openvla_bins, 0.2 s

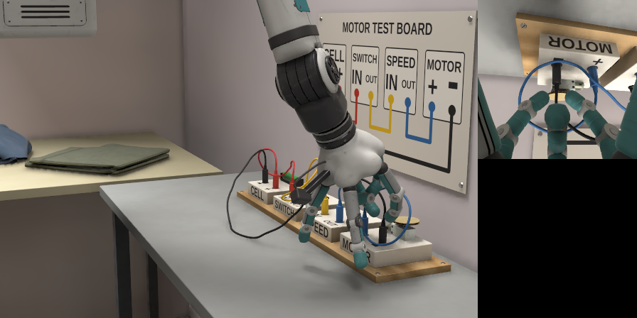R 211 83 1083, 47 77 44, 27 -60 75, 93, tips 0 -125 123, 111 -36 129, 10 15 147, 12 -17 93, -17 -5 146. Base. Camera 383, -1 -98 -20

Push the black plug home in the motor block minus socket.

117 107 118 128 128 128 149 128 128 128 128 128 128 128 128 128 128 128 128 128 128 128 128 128 128
